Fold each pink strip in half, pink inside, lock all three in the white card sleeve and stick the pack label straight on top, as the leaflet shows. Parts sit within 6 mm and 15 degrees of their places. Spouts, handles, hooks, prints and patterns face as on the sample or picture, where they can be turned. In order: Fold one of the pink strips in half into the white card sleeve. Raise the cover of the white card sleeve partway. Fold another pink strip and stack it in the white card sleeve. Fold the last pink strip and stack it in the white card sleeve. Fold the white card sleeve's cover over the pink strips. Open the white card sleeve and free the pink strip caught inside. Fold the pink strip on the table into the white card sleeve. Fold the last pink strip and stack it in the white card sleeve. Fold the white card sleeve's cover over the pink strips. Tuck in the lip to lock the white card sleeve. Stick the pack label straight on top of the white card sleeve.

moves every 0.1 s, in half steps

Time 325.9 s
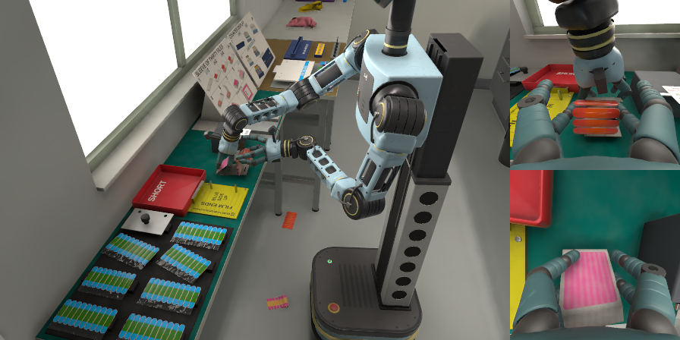C537 R465710545476595522512481597040t519472631i519528631m481528631r481471631e540661578 L484693536402514516517502599112t519566631i519434631m481470632r481535632e570686458

Rt500499500
L504498495
Rr500507499
Lm500506499r500493500
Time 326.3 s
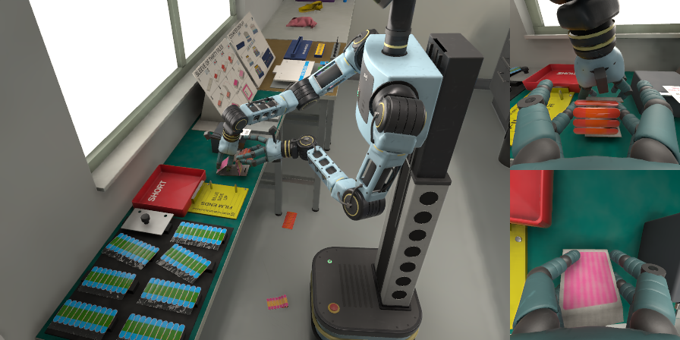C537 R465710545476594522512480597040t519472631i519528631m481528631r481471631e540661578 L484693536402514516517502599112t519566631i519434631m481470632r481535632e570686457

hold
Rt499499500r500507500
hold
hold
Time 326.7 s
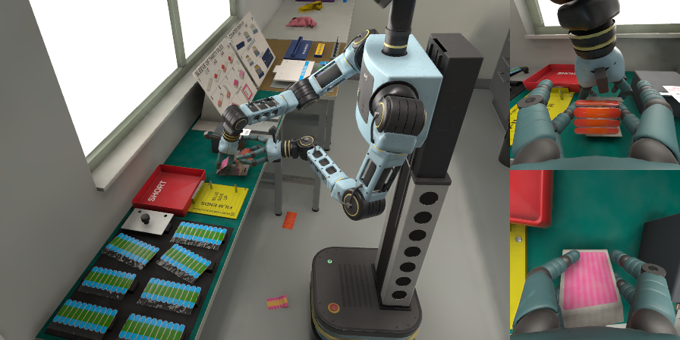C537 R465710545476594522512480597040t518472631i519528631m481528631r481471631e540661578 L484693536402514516517502599112t519566631i519434631m481471632r481537632e570686457

hold
hold
hold
hold
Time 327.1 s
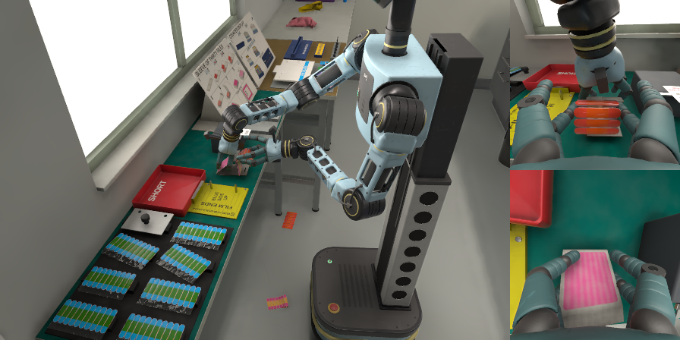C537 R465710545476594522512481597040t518472631i519528631m481528631r481471631e540661578 L484693536402514516517502599112t519566631i519434631m481471631r481537632e570686457

Rr500508499
hold
hold
hold
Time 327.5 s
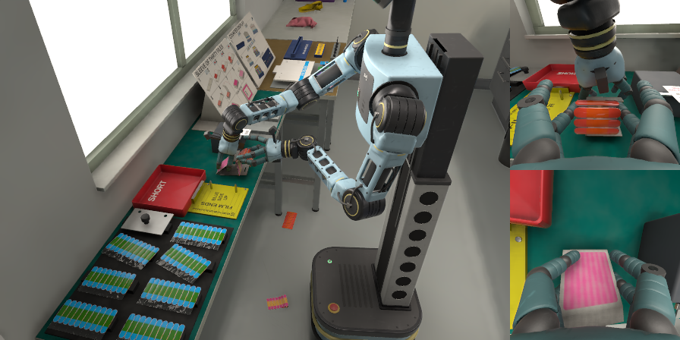C537 R465710545476594522512481597040t518472631i519528631m481528631r481472631e540661578 L484693536402514516517502599112t519566631i519434631m481471631r481537632e570686457

hold
Rm500493499
Rt500499499
hold
